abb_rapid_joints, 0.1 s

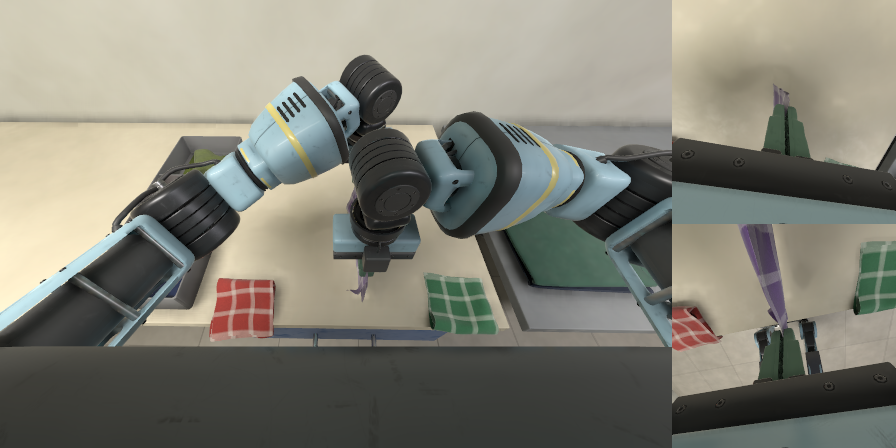R joints 102 23 -81 123 85 -99 98, 347 -53 971, -1 0 -100, 0 -100 0, 2. L joints 93 -5 -60 66 49 -104 58, 570 -50 971, 18 1 -98, 1 -100 0, 2. Torso joints 447. Base. Head 0 54. Camera 162 -2 1352, 59 0 -81, 0 -100 0
T_ROB_R: MoveAbsJ [101.7,23.3,-81.0,122.7,85.4,-99.1,98.2], vmax, fine, tool0;
T_ROB_R: g_MoveTo 2.1;
T_ROB_L: MoveAbsJ [92.9,-5.3,-60.0,65.9,48.9,-103.9,58.4], vmax, fine, tool0;
T_ROB_L: g_MoveTo 2.0;
Set_torso [447.2];
Set_base [0.0,0.0,0.0];
Set_head [0.0,53.9];

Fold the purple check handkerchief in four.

T_ROB_R: MoveAbsJ [101.7,23.1,-81.1,122.2,85.4,-99.1,98.0], vmax, fine, tool0;
T_ROB_R: g_MoveTo 0.0;
T_ROB_L: MoveAbsJ [92.8,-5.2,-59.9,65.6,48.9,-103.7,58.1], vmax, fine, tool0;
T_ROB_L: g_MoveTo 0.0;
Set_base [-17.8,-17.9,0.0];
